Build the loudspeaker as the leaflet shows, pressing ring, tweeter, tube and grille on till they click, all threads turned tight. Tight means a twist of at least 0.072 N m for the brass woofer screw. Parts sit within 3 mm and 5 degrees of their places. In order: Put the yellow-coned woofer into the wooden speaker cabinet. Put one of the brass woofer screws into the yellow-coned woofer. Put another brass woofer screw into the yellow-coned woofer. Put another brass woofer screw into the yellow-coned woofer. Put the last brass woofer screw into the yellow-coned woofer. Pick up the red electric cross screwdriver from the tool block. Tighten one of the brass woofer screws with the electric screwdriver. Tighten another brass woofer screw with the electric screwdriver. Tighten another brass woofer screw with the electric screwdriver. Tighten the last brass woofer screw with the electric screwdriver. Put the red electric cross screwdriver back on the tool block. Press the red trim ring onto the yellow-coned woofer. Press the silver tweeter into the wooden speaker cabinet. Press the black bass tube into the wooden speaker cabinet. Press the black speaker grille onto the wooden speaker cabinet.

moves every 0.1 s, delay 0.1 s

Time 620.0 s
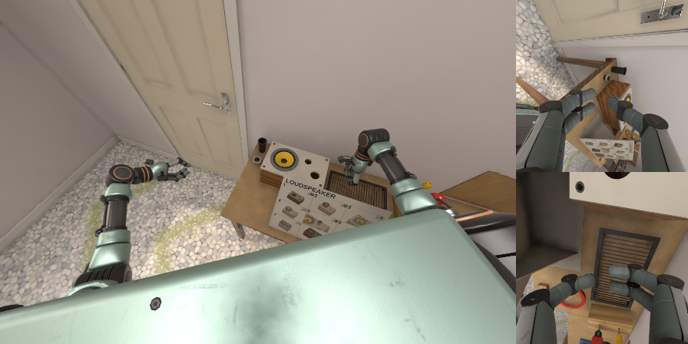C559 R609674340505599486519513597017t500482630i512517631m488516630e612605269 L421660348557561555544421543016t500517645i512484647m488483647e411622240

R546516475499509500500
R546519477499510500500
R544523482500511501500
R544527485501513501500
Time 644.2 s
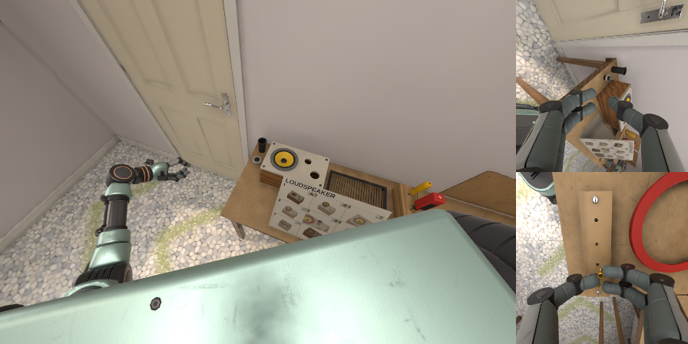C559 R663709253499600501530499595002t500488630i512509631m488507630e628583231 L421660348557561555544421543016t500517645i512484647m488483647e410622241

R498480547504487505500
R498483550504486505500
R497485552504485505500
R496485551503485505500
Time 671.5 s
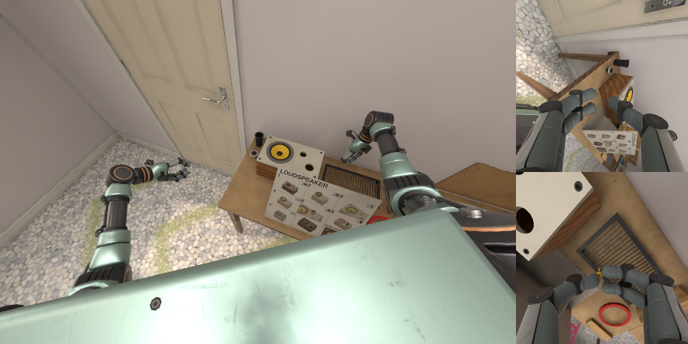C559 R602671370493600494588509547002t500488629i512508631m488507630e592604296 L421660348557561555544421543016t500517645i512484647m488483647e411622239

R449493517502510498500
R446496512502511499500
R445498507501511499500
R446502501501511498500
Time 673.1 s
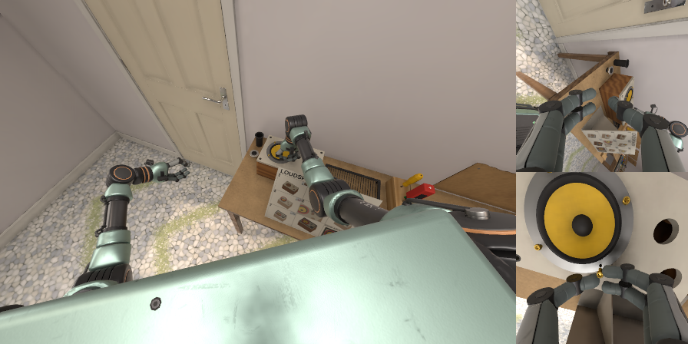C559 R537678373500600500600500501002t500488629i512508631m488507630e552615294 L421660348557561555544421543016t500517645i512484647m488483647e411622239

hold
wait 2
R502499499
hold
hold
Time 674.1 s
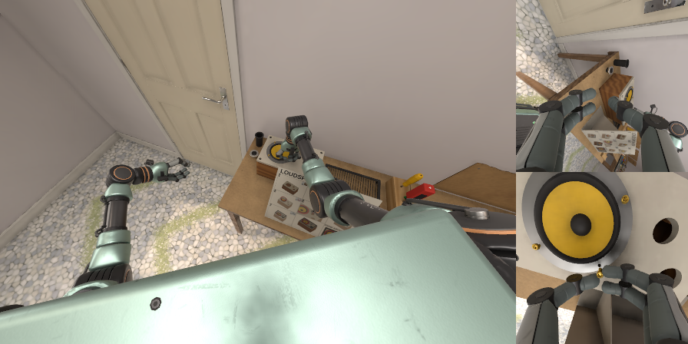C559 R537680372500600500600500501002t500488629i512508631m488507630e552616294 L421660348557561555544421543016t500517645i512484647m488483647e411622239

R501506498
R500503499
R500500499
hold
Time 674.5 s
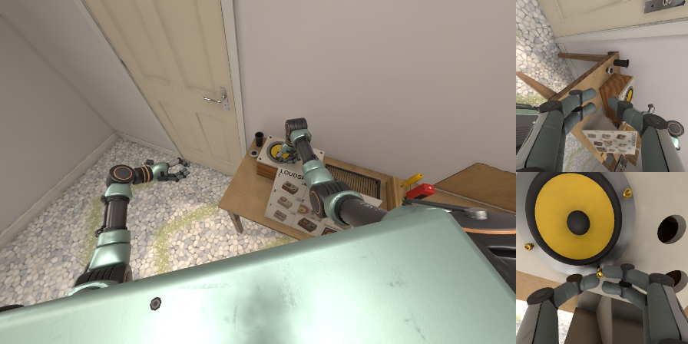C559 R537682372500600500600500501002t500488629i512508631m488507630e552615294 L421660348557561555544421543016t500517645i512484647m488483647e411622239

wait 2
R500500499
R500502499
R500502499
R500502499
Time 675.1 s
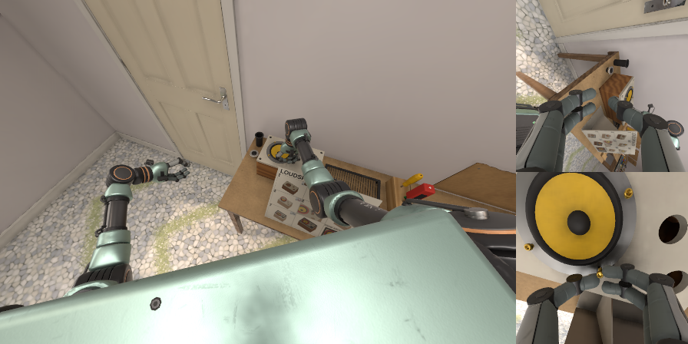C559 R537683372500600500600500501002t500488629i512508631m488507630e552615294 L421660348557561555544421543016t500517645i512484647m488483647e411622239

R500502499
R500502499
R501501499
R501502499
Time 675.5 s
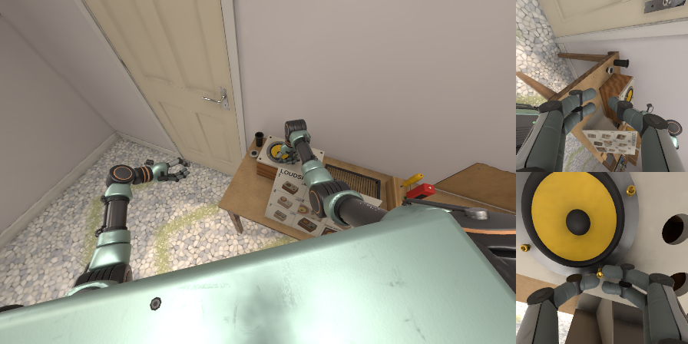C559 R537684372500600500600500501002t500488629i512508631m488507630e552615294 L421660348557561555544421543016t500517645i512484647m488483647e411622239

R501503499
R500503499
hold
hold
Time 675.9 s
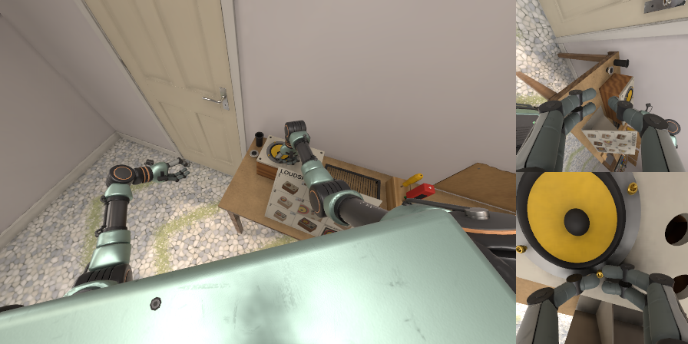C559 R537685373500600500600500501002t500489629i512508630m488507630e551615295 L421660348557561555544421543016t500517645i512484647m488483647e411622239

hold
hold
Ri500499500
hold
Rt500499500i500501500m500501500
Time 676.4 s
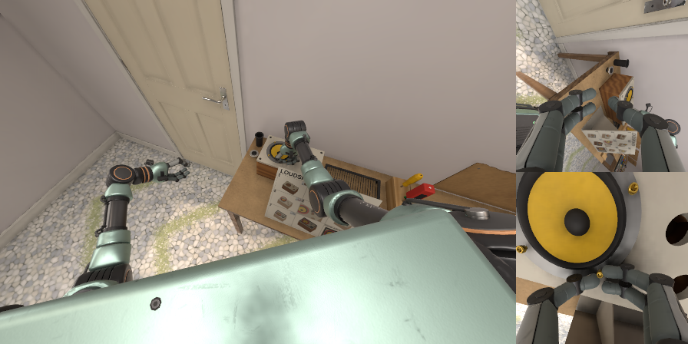C559 R537685373500600500600500501002t500489629i512508630m488507630e551615295 L421660348557561555544421543016t500517645i512484647m488483647e411622239

Rt500497500i500502500m500503500
Rt500496500i500504500m500504500
Rt500495500i500505500m500505500
Rt500494501i500507501m500507501
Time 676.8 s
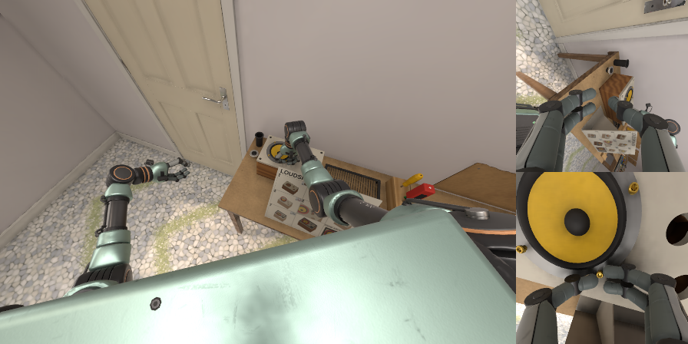C559 R537685372500600500600500501010t500485629i512512630m488511630e551615295 L421660348557561555544421543016t500517645i512484647m488483647e411622239

Rt500494501i500507501
Ri500506501
Ri500505501m500502500
Rt500498501
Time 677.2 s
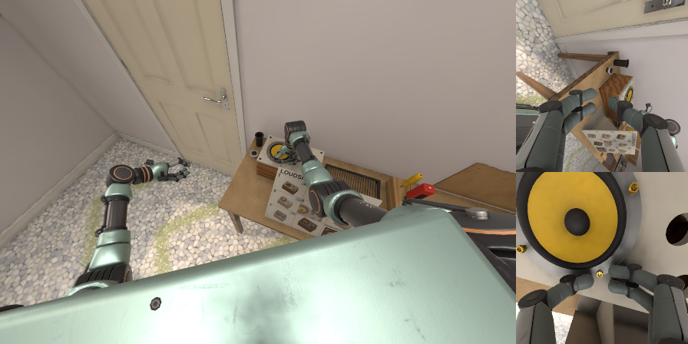C559 R537685373500600500600500501020t500480629i512518630m488516631e552615295 L421660348557561555544421543016t500517645i512484647m488483647e411622239

hold
Rt500499501
Rt500502500i500501500m500499500
Ri500499500
R501499499
R501493499
R501485499t500501500
R501476499
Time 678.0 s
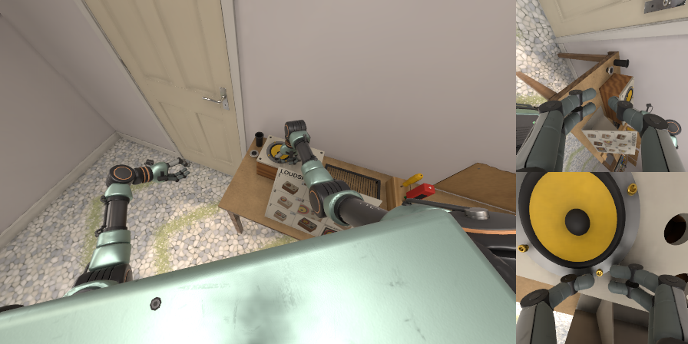C559 R537681372500600500600500501017t500482629i512517630m488515631e552615294 L421660348557561555544421543016t500517645i512484647m488483647e411622239

R501473498
R500475498i500499500m500501500
R500478499
R500486499
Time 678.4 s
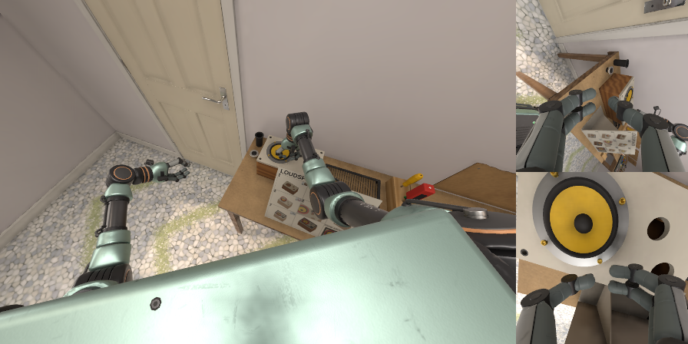C559 R537672372500600500600500501017t500483629i512517630m488516631e552616294 L421660348557561555544421543016t500517645i512484647m488483647e411622239

R501495499
hold
hold
Rt500500501i500500501
Rt500494507i500504504m500507506
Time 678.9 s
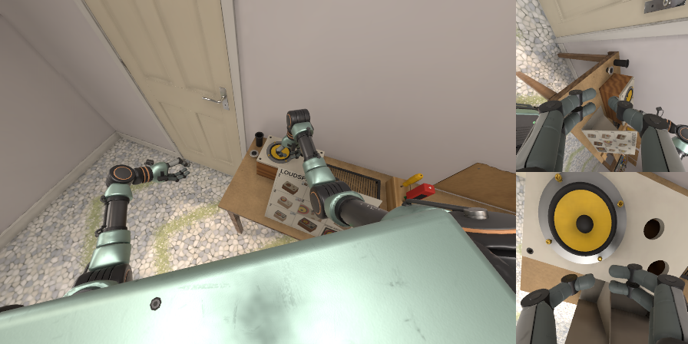C559 R537671372500600500600500501017t500483629i512517630m488516631e552616294 L421660348557561555544421543016t500517645i512484647m488483647e411622239

Rt500477516i500524516m500524516
Rt500460517i500539517m500539517
Rt500451509i500547511m500546510
Rt500467502
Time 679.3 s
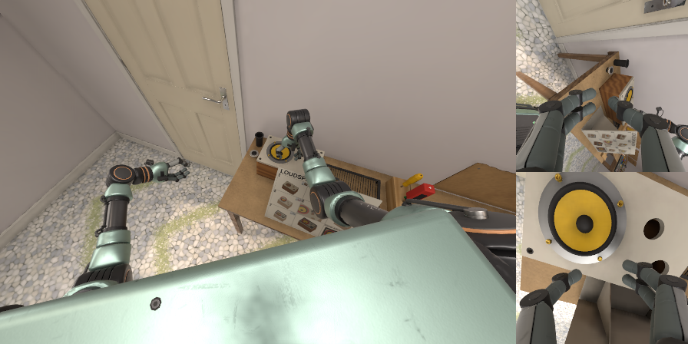C559 R537671372500600500600500501104t500438648i512559649m488559649e552616294 L421660348557561555544421543016t500517645i512484647m488483647e411622239

Rt500480498
Rt500492498i500507498m500508498
Ri500506499m500506499
R502498499t500503499i500498499m500499499
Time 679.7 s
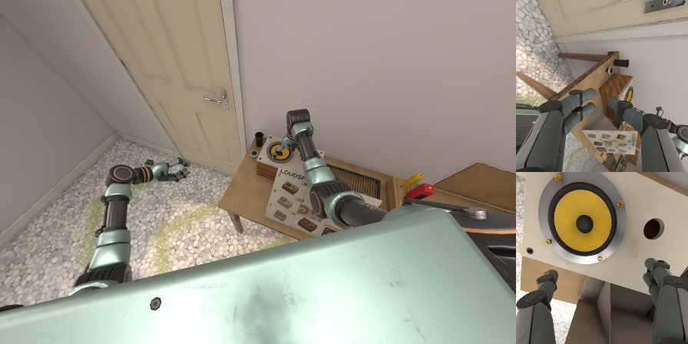C559 R537671372500600500600500501126t500426646i512572647m488572647e552616294 L421660348557561555544421543016t500517645i512484647m488483647e411622239

R510496497502497500500t500512499i500489499m500490499
R521494495505494500500t500513500i500489500
R534491493508490500500t500511499i500490499m500490499
R546488491510487499500t500507500i500489500m500489500
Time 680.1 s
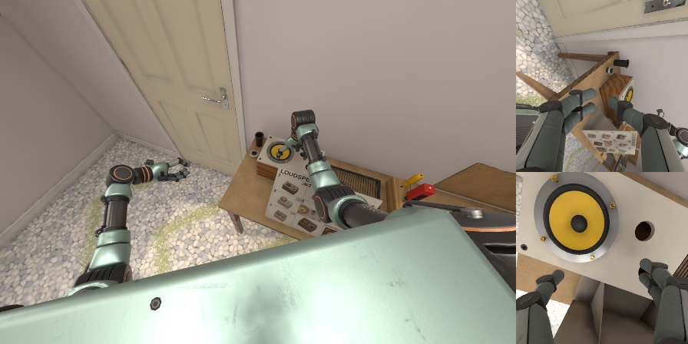C559 R545669371500600507600499510104t500439646i512560647m488560647e560619289 L421660348557561555544421543016t500517645i512484647m488483647e411622239

R551488489510485498500t500506500i500489500m500488500
R554489488509485496500t500505500i500488500m500488500
R553490488508486495500t500506500i500495500m500490500
R551491488506487494500t500507500i500495500m500495500
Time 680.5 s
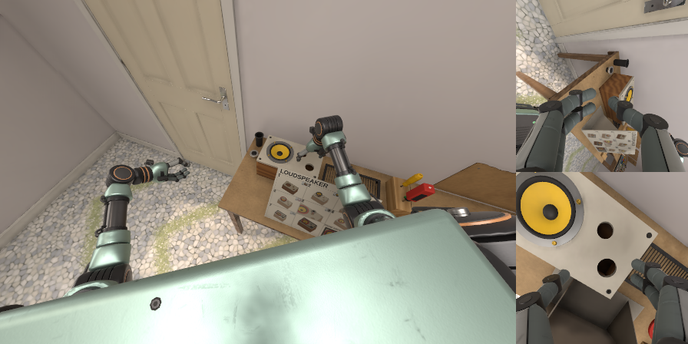C559 R569664367503598522594490532083t500447645i512547647m488546647e580621278 L421660348557561555544421543016t500517645i512484647m488483647e411622240

R552493486504488492500t500508500i500496500m500496500
R552495485503489491500t500500501i500499500m500499500
R552496484501490490500t500498500i500498500m500497500
R552497484499491490500t500501500i500498500m500499500
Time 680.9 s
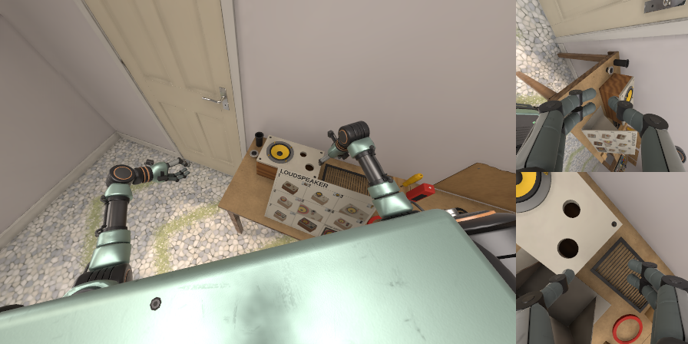C559 R591662361512596526586477546078t500449646i512545647m488543647e602613270 L421660348557561555544421543016t500517645i512484647m488483647e411622240

R551499483497492489500t500506499
R550501482496493488500
R550502481494494487500t500502500i500499500m500498500
R550502481493494486500t500501500i500498500
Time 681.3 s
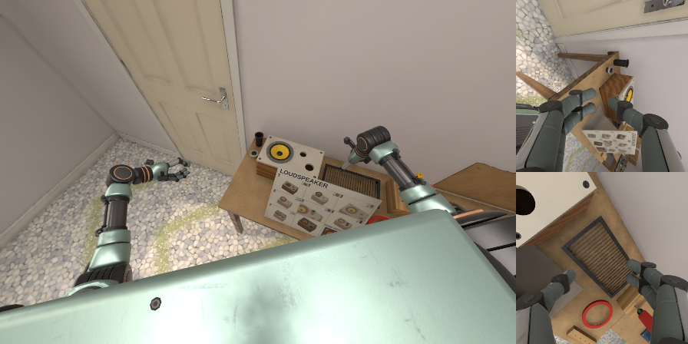C559 R610663355524595522577468555072t500454645i512543647m488543647e615602265 L421660348557561555544421543016t500517645i512484647m488483647e411622240

R550501481492493486500t500501500i500499500m500500499
R549501480491492487500t500502500i500501500m500501500
R550501479488491487500i500501500
R549501480487490487500
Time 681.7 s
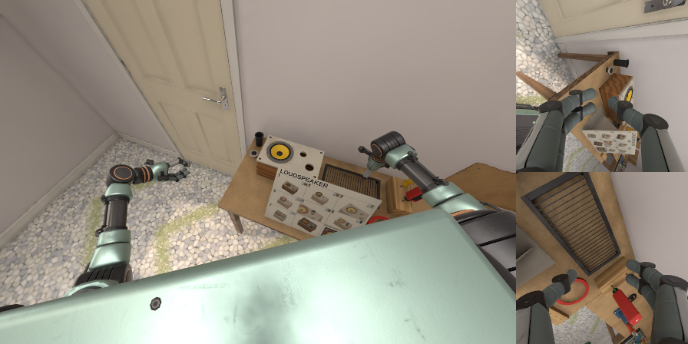C559 R634664346542590512560463571070t500456645i512543647m488543646e623594263 L421660348557561555544421543016t500517645i512484647m488483647e411622240

R549500480484487487500
R548499480482486488500
R548498479479484489500
R548499478476482490500
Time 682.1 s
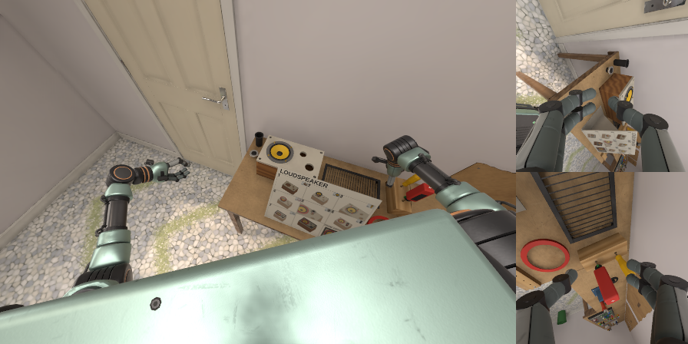C559 R656664337556583498537477590070t500456645i512543647m488543647e625590263 L421660348557561555544421543016t500517645i512484647m488483647e411622240

R545503480477484492500
R540507483480487494500
R530510488487492497500
R520510492493495498500
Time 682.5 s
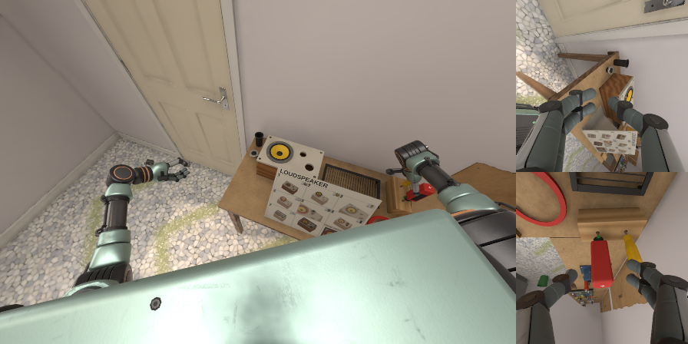C559 R670667332562577488521498598070t500456645i512543647m488543647e622594265 L421660348557561555544421543016t500517645i512484647m488483647e410622240

R508506496
R502501498
R499499498500500500500
hold
hold
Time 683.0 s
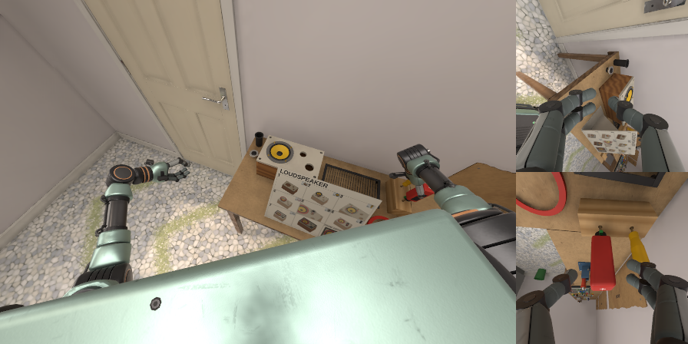C559 R673669331563577487519500598070t500456645i512543647m488543647e621595265 L421660348557561555544421543016t500517645i512484647m488483647e411622240

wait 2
R499498499
hold
R498498499
hold
R499498499
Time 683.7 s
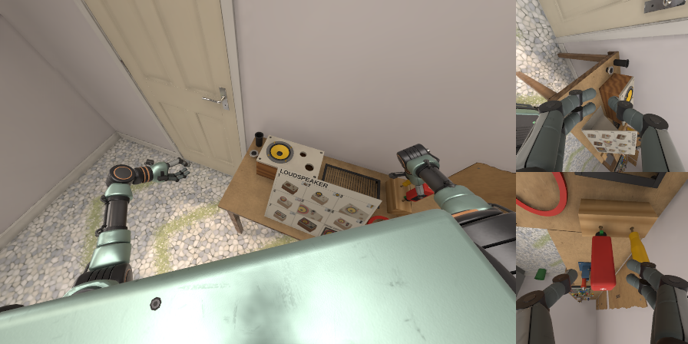C559 R673668331563577487520500598070t500456645i512543647m488543647e621595265 L421660348557561555544421543016t500517645i512484647m488483647e411622240

hold
R500499499500501500500
R501503498500503500500
R502508498501506499500
R507514498501506499500
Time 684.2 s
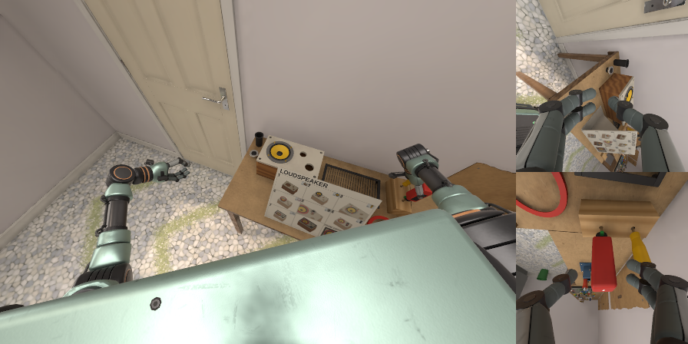C559 R673670331563577485524500597070t500456645i512543647m488543647e619597267 L421660348557561555544421543016t500517645i512484647m488483647e411622240

R511519498500505500500
R514520496500503500500
R514518496
R511513496
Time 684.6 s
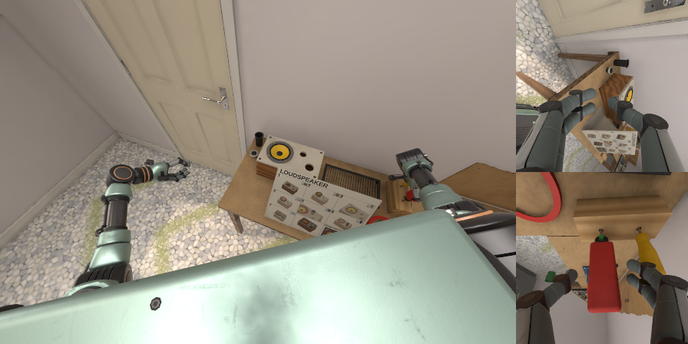C559 R679679330562577481529500596070t500456645i512543647m488543647e613601274 L421660348557561555544421543016t500517645i512484647m488483647e411622240

R507508497
R504504497
hold
hold
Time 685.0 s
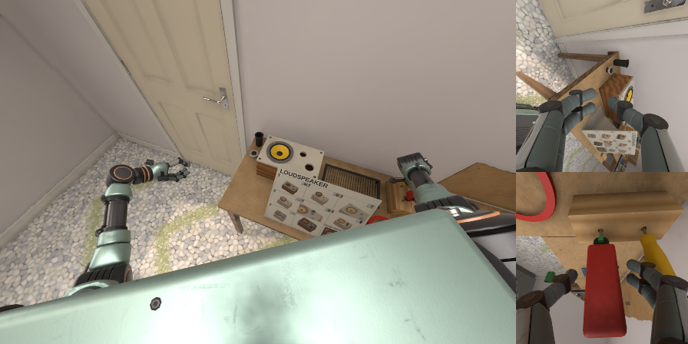C559 R681682329562576482529500596070t500456645i512543647m488543647e612602276 L421660348557561555544421543016t500517645i512484647m488483647e411622240

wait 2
Rt500505500i500495500m500495500
hold
Rt500505500i500495500m500495500
Rt500505500i500495500m500495500
Rt500505500i500495500m500495500
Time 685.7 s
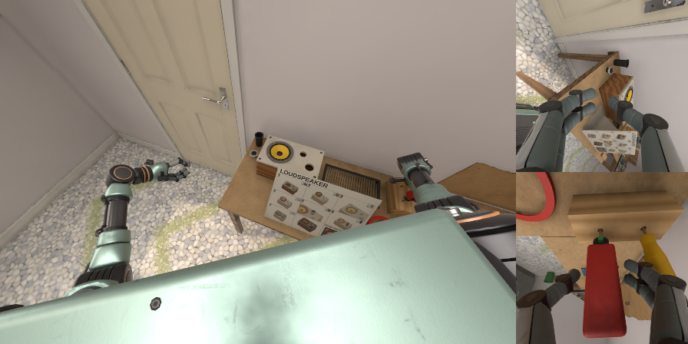C559 R681682329562576482529500596061t500461645i512538647m488539647e612602276 L421660348557561555544421543016t500517645i512484647m488483647e411622240

Rt500505500i500495500m500495500
Rt500505500i500495500m500495500
Rt500505500i500495500m500495500
Rt500505500i500495500m500495500
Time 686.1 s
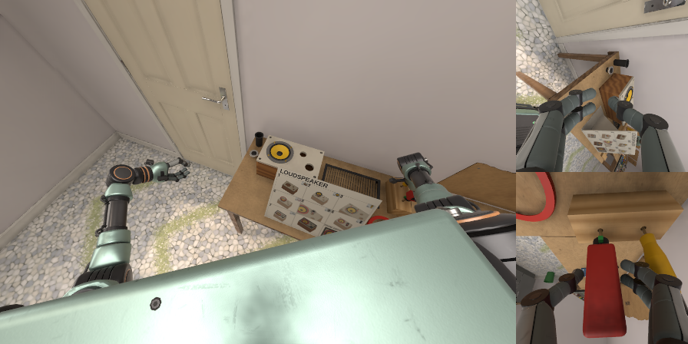C559 R681682329562576482529500596048t500467645i512532647m488532647e612602276 L421660348557561555544421543016t500517645i512484647m488483647e411622240

Rt500505500i500495500m500495500
Rt500505500i500495500m500495500
Rt500505500i500495500m500495500
Rt500501500i500499500m500499500
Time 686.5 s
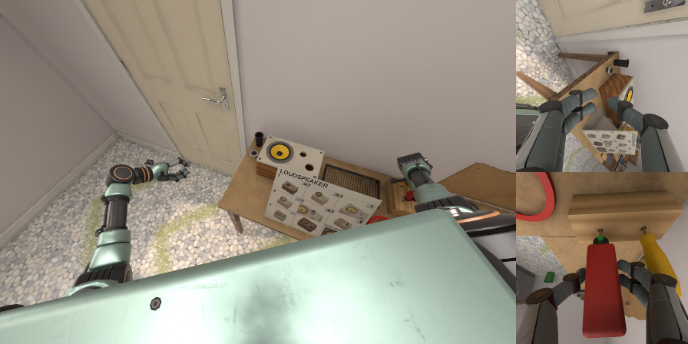C559 R681682329562576482529500596039t500471646i512528647m488528647e612602276 L421660348557561555544421543016t500517645i512484647m488483647e411622240

Rt500515495i500489497m500489497
R499499499t500529488i500478493m500478493
Rt500538480i500469488m500470488
R499495499t500536481
R499488498t500536482i500469488m500469488
R500480498
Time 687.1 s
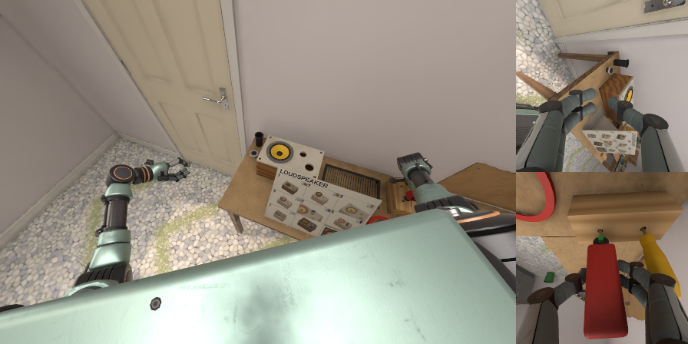C559 R681680329562577482529499596035t500475644i512527647m488527646e613601275 L421660348557561554544421543016t500517645i512484647m488483647e410622239

R499477498
R499473498
R498470499
R498469499
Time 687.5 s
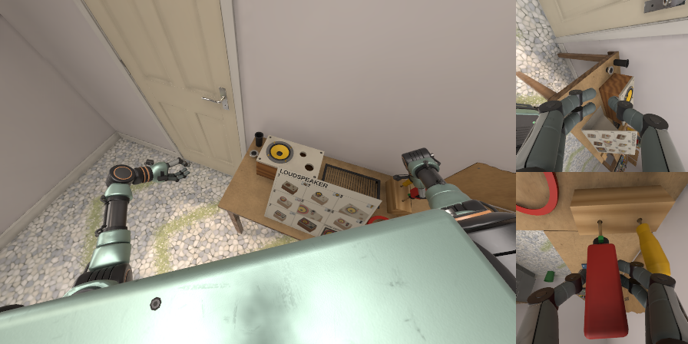C559 R681672329562576482529499596035t500475644i512527647m488527646e619596270 L421660348557561555544421543016t500517645i512484647m488483647e410622240

R499468499
R491467503499498500500
R477469510499494499500
R463475516499489499500
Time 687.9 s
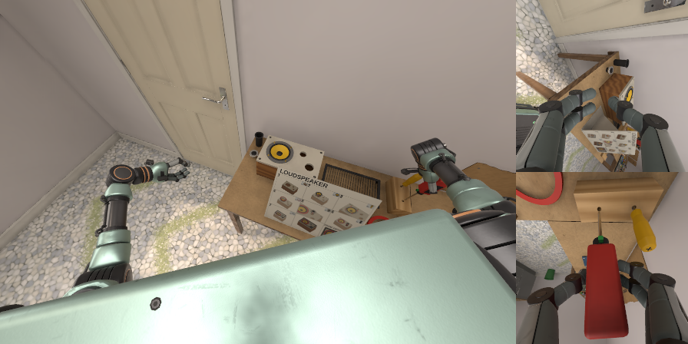C559 R678659331562576483526500596035t500475644i512527647m488527646e625588266 L421660348557561555544421543016t500517645i512484647m488483647e410622240

R454481520499487499500
R450485523499486498500
R448488525500485498500
R449489524500485498500
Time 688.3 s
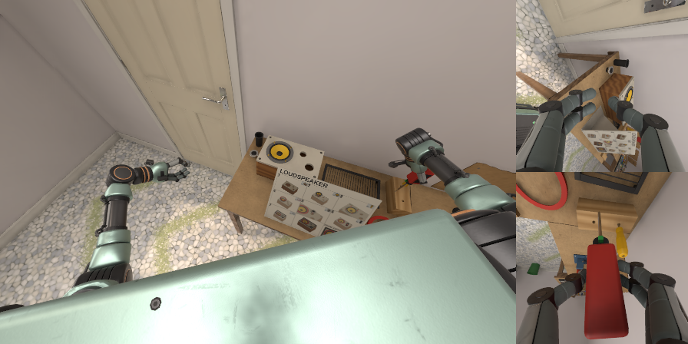C559 R660652340566575495507501600035t500475644i512527647m488527646e624591266 L421660348557561555544421543016t500517645i512484647m488483647e410622240

R450489523500484498500
R450488523500483499500
R450487523500482499500
R450485522500482499500
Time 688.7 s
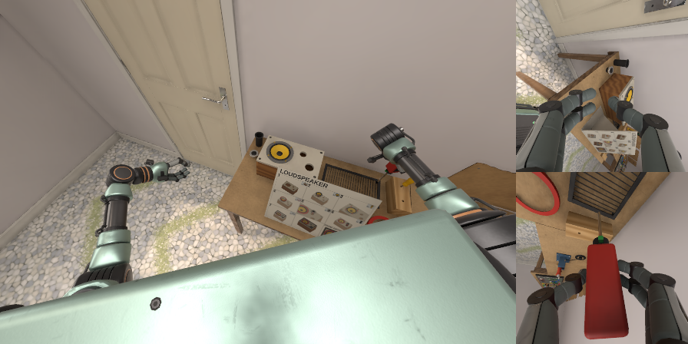C559 R639648351567573511483501599035t500475644i512527647m488527646e615602267 L421660348557561555544421543016t500517645i512484647m488483647e410622240

R450484522500481500500
R450482522500479500500
R451481521500477501500
R452481520500476501500
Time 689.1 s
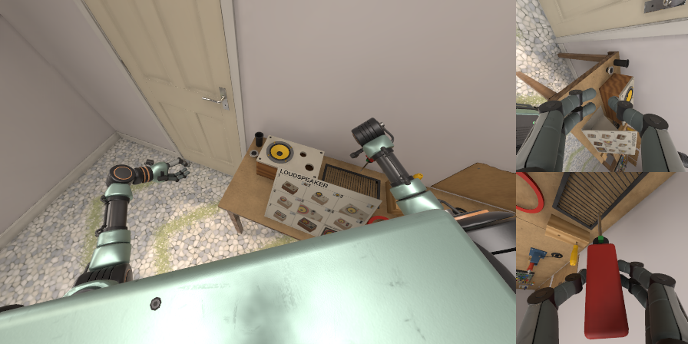C559 R618642361562573529456502590035t500475644i512527647m488527646e606610269 L421660348557561555544421543016t500517645i512484647m488483647e411622239

R452481520500476501500
R452484520500477502500
R451486521500477502500
R451490521499478501500
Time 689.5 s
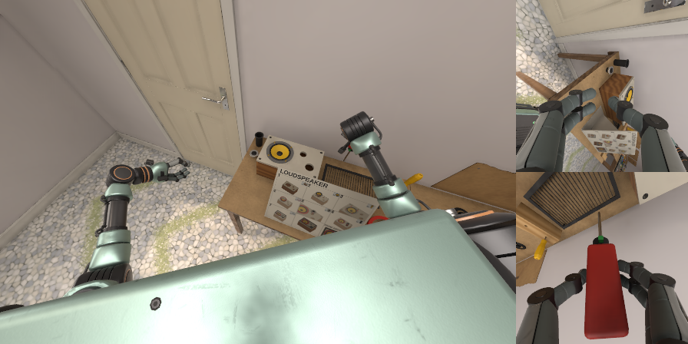C559 R598635371547575548428501569035t500475644i512527647m488527646e596616272 L421660348557561555544421543016t500517645i512484647m488483647e411622240

R449492522499478501500
R449495522500479501500
R449497522500479501500
R449499522500480500500
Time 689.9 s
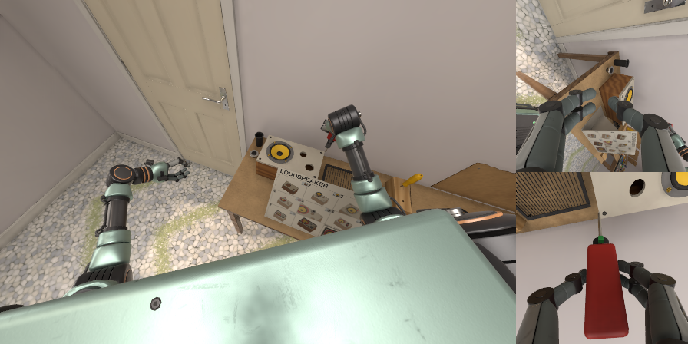C559 R576633381529576559410500544035t500475644i512527647m488527646e579621277 L421660348557561555544421543016t500517645i512484647m488483647e411622239

R450500522500481500500t500535483i500468487
R451502521500481501500
R454504520499482501500
R462506516500485500500
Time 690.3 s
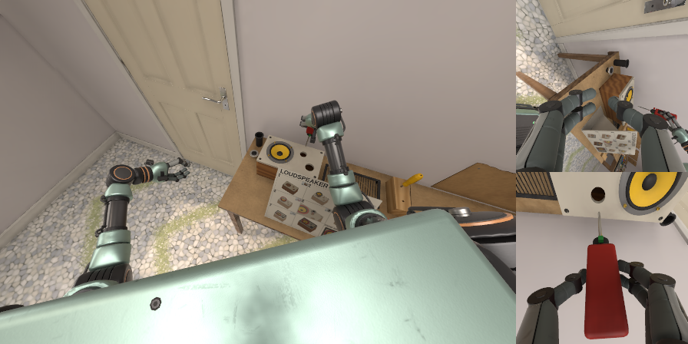C559 R555635390511576564401500517035t500475644i512527647m488527646e564622283 L421660348557561555544421543016t500517645i512484647m488483647e411622239

R473508511500489500500
R485507505500494501500
R495502501
hold
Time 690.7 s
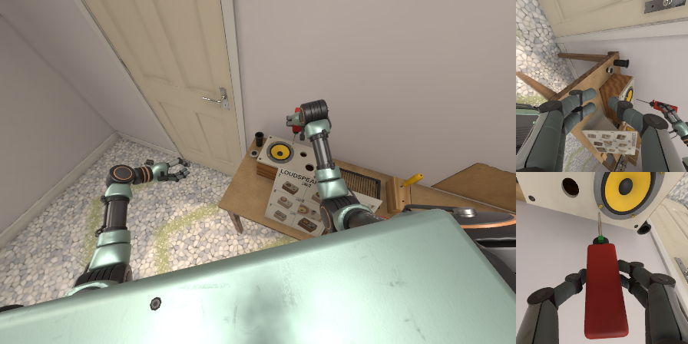C559 R544638395503577564400500504035t500475644i512527647m488527646e559621285 L421660347557561555544421543016t500517645i512484647m488483647e411622239

hold
hold
hold
hold
hold
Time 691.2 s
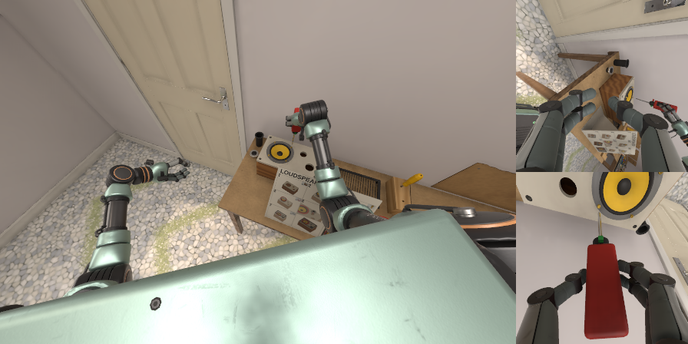C559 R544638395502577564400500504035t500475644i512527647m488527646e559621285 L421660348557561555544421543016t500517645i512484647m488483647e411622239

R501498498
R502498498
hold
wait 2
R502502497
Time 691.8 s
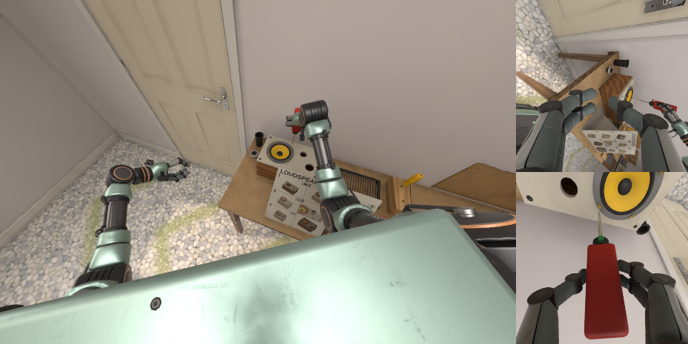C559 R545638395502577564400500504035t500475644i512527647m488527646e560621285 L421660348557561555544421543016t500517645i512484647m488483647e411622239

R503506496501500501500
R503508496
R502506497501499501500
R501504498
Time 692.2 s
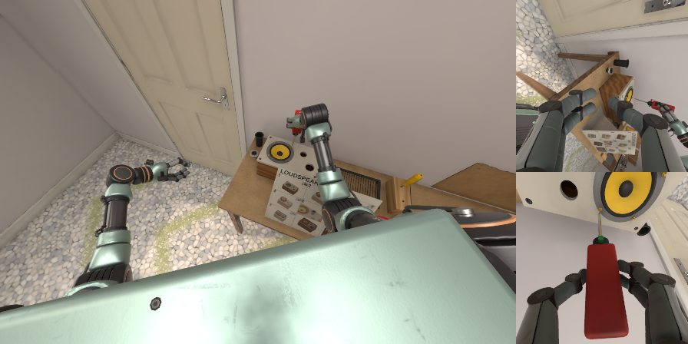C559 R546642395501576565400499503035t500475644i512527647m488527646e561622283 L421660348557561555544421543016t500517645i512484647m488483647e411622239

R500504499
R500505499
R500506498
R501508497
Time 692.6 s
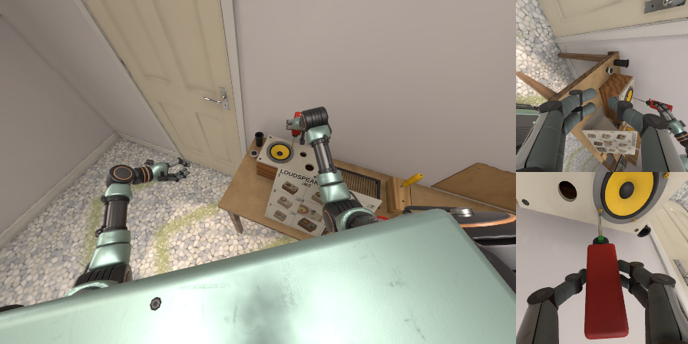C559 R546643395501575566400499503035t500475644i512527646m488527646e562622282 L421660348557561555544421543016t500517645i512484647m488483647e411622239

R501511498
hold
R501511499
hold
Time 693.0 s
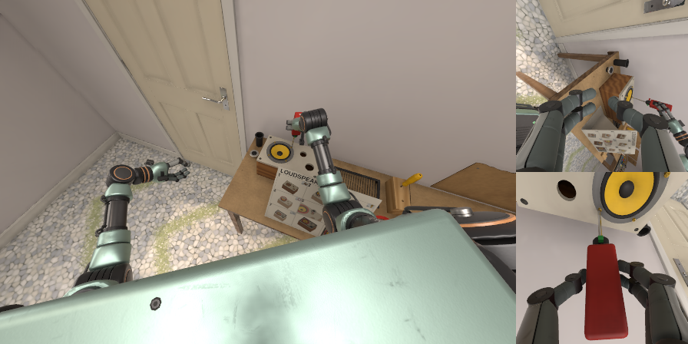C559 R545643396501575566400498503035t500475644i512527646m488527646e562623283 L421660348557561555544421543016t500517645i512484647m488483647e411622241

hold
R503511498
hold
hold
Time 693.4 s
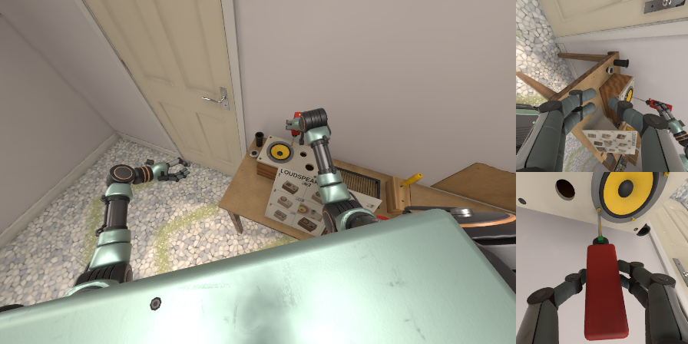C559 R546644396501575567400499503035t500475644i512527646m488527646e562623283 L421660348557561555544421543016t500517645i512484647m488483647e411622241

hold
R502511498
hold
hold
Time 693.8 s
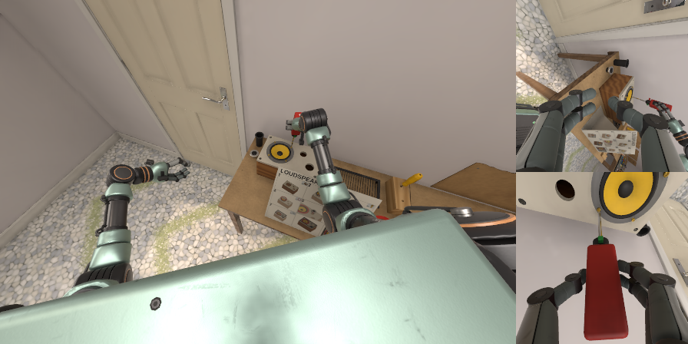C559 R546644396501575567400499503035t500475644i512527646m488527646e562623283 L421660348557561555544421543016t500517645i512484647m488483647e411622241

hold
R502511498
hold
hold
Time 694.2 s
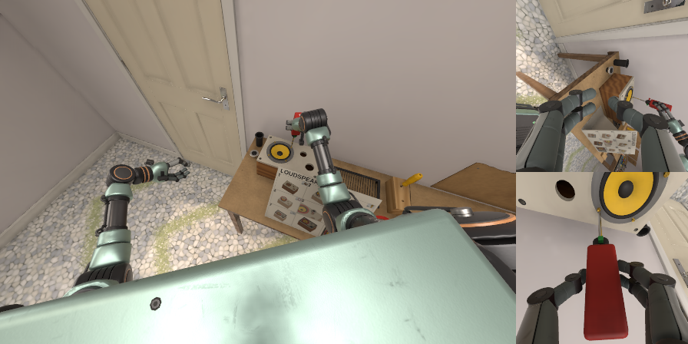C559 R546644396501575567400499503035t500475644i512527646m488527646e562623283 L421660348557561555544421543016t500517645i512484647m488483647e411622241

hold
R502511498
hold
hold
